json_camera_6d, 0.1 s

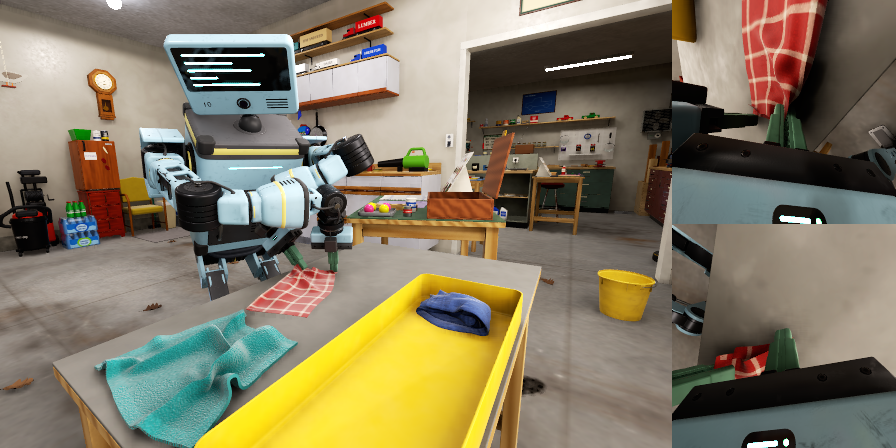R -6 123 919, 5 89 46, 99 0 -11, 0. L -98 120 902, 59 80 -14, -68 58 45, 3. Base. Camera 302, -2 -98 -18
{"right": {"position": [-0.006, 0.123, 0.919], "rotation": [0.094, -0.461, 0.882, 0.994, 0.000, -0.105], "gripper": 0.000}, "left": {"position": [-0.098, 0.120, 0.902], "rotation": [-0.441, 0.170, -0.881, -0.677, 0.581, 0.451], "gripper": 0.003}, "base": [0.000, 0.000, 0.000]}

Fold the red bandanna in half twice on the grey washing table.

{"right": {"position": [-0.006, 0.128, 0.921], "rotation": [0.093, -0.462, 0.882, 0.995, 0.002, -0.104], "gripper": 0.001}, "left": {"position": [-0.101, 0.117, 0.903], "rotation": [-0.441, 0.173, -0.880, -0.683, 0.571, 0.455], "gripper": 0.006}, "base": [0.000, 0.000, 0.000]}
